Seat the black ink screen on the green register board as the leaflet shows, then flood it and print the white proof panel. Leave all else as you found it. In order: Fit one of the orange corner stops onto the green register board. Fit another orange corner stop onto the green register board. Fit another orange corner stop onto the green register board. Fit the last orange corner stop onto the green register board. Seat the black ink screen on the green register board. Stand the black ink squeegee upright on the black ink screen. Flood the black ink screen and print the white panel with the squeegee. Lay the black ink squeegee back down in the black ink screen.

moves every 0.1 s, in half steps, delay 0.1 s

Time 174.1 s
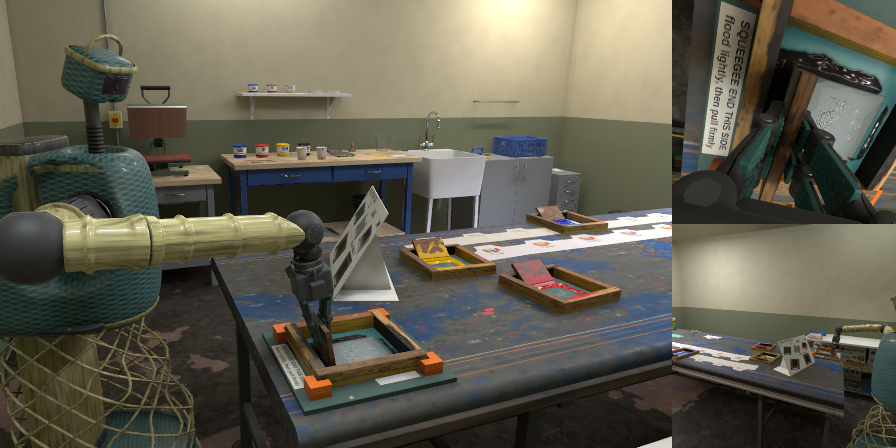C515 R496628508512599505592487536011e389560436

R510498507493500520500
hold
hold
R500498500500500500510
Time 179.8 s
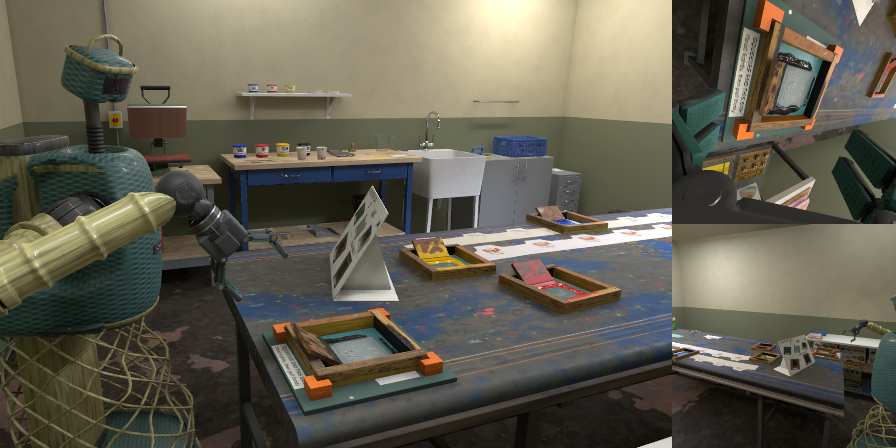C515 R466592497560576524572436527112e337593424

R500498502
hold
hold
hold
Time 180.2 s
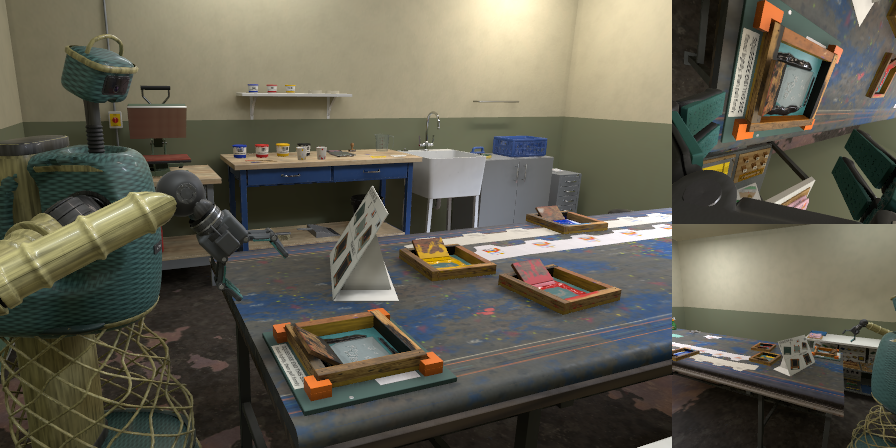C515 R466592497560577524572436527112e337592424

hold
hold
hold
hold
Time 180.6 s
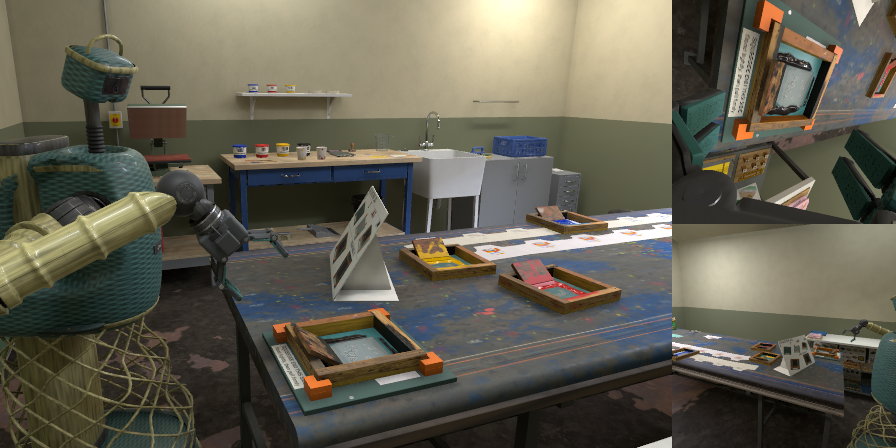C515 R466592497560577524572436527112e337592424

hold
hold
hold
hold
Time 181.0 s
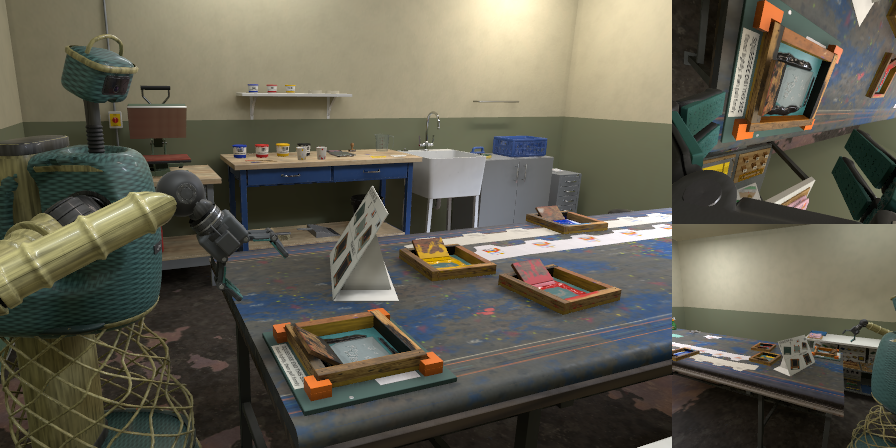C515 R466592497560577524572436527112e337592424

done
